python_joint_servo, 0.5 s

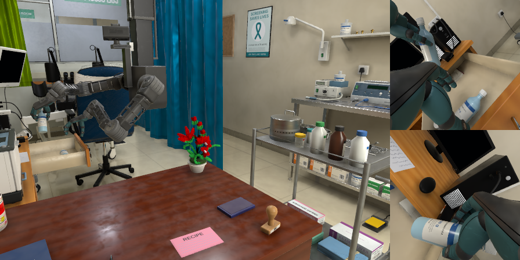R joints 75 38 -75 103 -144 86 -133, 618 -158 258, 13 -31 -94, 99 14 9, 40, tips 15 12 124, 21 68 126, 4 66 125, -12 61 121. L joints 45 7 -77 109 -3 -94 63, 445 -116 146, 26 5 -96, -94 25 -24, 74, tips 15 -2 125, 21 -91 126, 4 -91 125, -13 -92 122. Torso joints 209. Base. Camera 656 1712 618, -50 -82 -26, -85 52 0
right.servo_j([1.309, 0.658, -1.304, 1.801, -2.518, 1.506, -2.319])
right.gripper.move(0.040)
right.move_thumb(0.015, 0.012, 0.124)
right.move_index(0.021, 0.068, 0.126)
right.move_middle(0.004, 0.066, 0.125)
right.move_ring(-0.012, 0.061, 0.121)
left.servo_j([0.780, 0.123, -1.345, 1.894, -0.053, -1.638, 1.102])
left.gripper.move(0.074)
left.move_thumb(0.015, -0.002, 0.125)
left.move_index(0.021, -0.091, 0.126)
left.move_middle(0.004, -0.091, 0.125)
left.move_ring(-0.013, -0.092, 0.122)
torso.move(0.209)
base.move(0.000, 0.000, 0.000)

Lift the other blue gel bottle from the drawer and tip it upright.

right.servo_j([1.591, 0.606, -1.514, 1.758, -2.500, 1.695, -2.497])
right.gripper.move(0.025)
right.move_thumb(0.015, 0.044, 0.117)
right.move_index(0.020, 0.050, 0.120)
right.move_middle(0.005, 0.055, 0.121)
right.move_ring(-0.012, 0.057, 0.120)
left.servo_j([0.935, -0.094, -1.304, 1.423, 0.147, -1.722, 1.039])
